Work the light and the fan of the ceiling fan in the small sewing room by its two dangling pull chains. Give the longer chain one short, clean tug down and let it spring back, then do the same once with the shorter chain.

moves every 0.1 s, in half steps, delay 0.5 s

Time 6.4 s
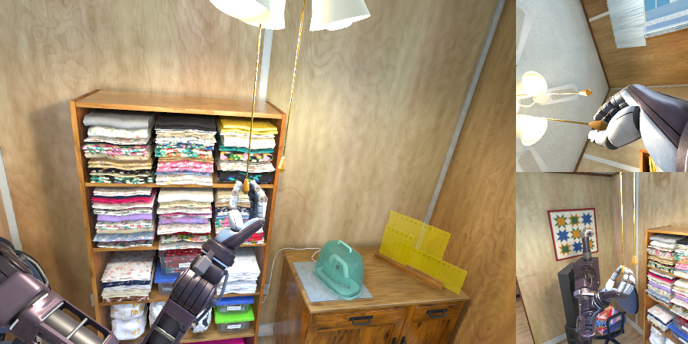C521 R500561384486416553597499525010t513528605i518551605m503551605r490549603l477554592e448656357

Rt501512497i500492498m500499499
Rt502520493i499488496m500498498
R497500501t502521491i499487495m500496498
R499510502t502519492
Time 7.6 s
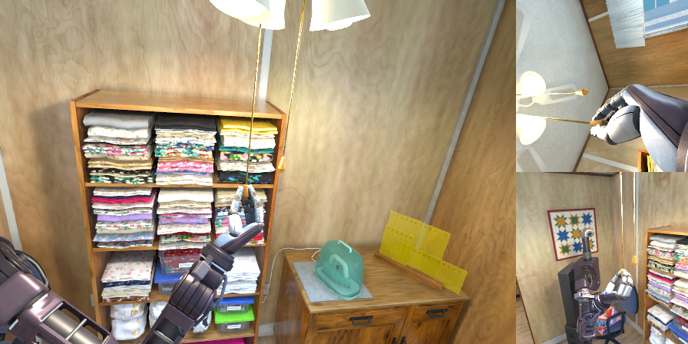C521 R500565384486416552597499525000t513533604i518549606m503543604r489541602l477542592e446659358

Rt501482499i499512499m500515501r500516500
Rt501489499i499508499m500513501l501513499
Rt500497500i499502500r500507500l501505499
hold
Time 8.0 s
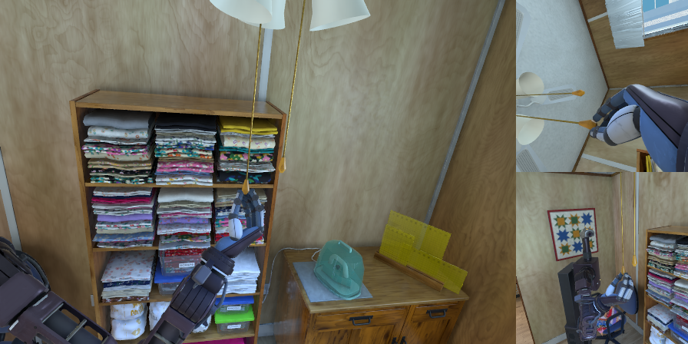C521 R501566384486416552597500525010t512528605i519554606m503547604r489546602l476547592e446660358

R499500502l500501500
R500506500
R506512499
R521514490498502499500
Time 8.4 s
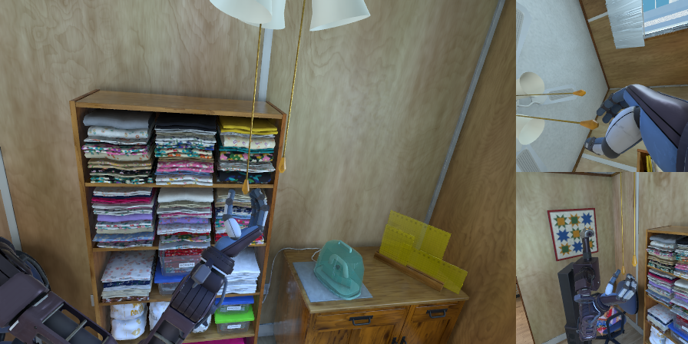C521 R500566384486416552597499525036t513515604i518564605m503562605r489561602l477564592e446659358

R539508483497506501500
R551486479497508501500
R554462481496510499500t500506500i500494500m500496501r500495500l500495500
R544442496496510499500
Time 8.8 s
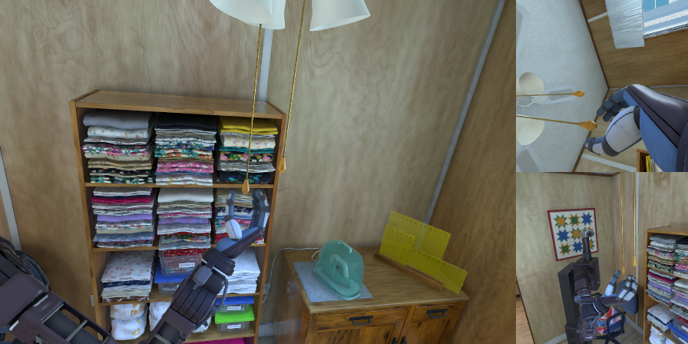C521 R501567384486416553597499525035t513515605i518564606m503563605r489563602l477565592e446660359

R529432510496510499500t500506500i500493500m500495500r500495500l500495500
R514434519497508501500t500505500i500493500m500494500r500495500l500495500
R502446521497508501500t500505500i500493500m500494500r500495500l500495500
R498462518t500505500i500493500m500494500r500494500l500495500
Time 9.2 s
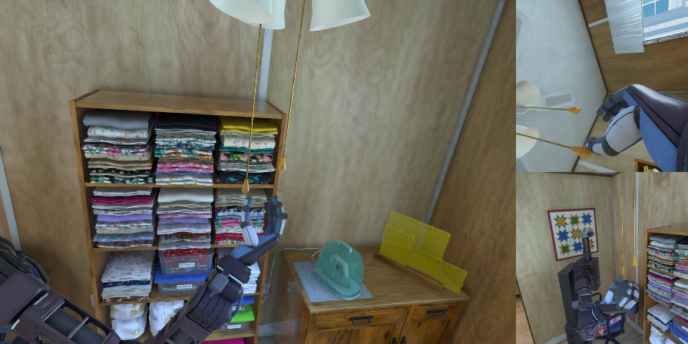C521 R513563379489418556598500519030t513518605i518560606m503561606r489561602l477563592e450653358

R497476512t500505500i500493500m500494500r500494500l500495500
R495486507t500505500i500493500m500494500r500494500l500495500
Rt500506499i500493499m500494499r500494500l500495500
Rt500501499i500498499m500494499r500494500l500494500
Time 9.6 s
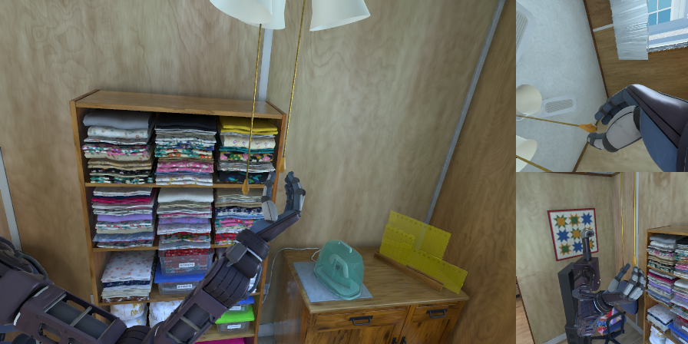C521 R516552383491419558599500514017t513524605i518553606m503555606r489555602l477557592e455641356

Rt500503499i500496499m500498500r500492500l500493500
Rt501511497i499491497m500499499l501492500
Rt502519493i499487495m501498498
Rt503524490i499484493m501496497
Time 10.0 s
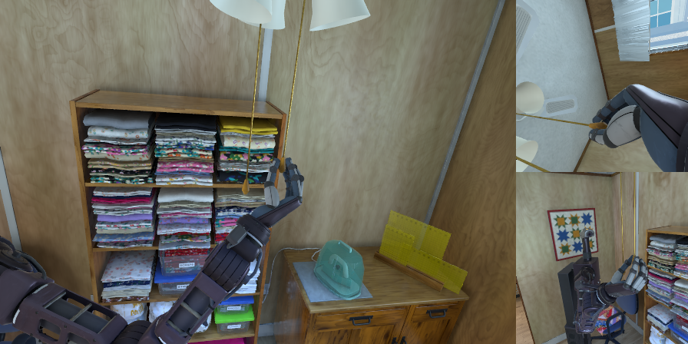C521 R516549384492419558599500514006t513528605i518547607m503547606r489548602l476551592e455638355

hold
Rt502521491i496484493m500497499
R499502502t503521491i492488495
R501512503
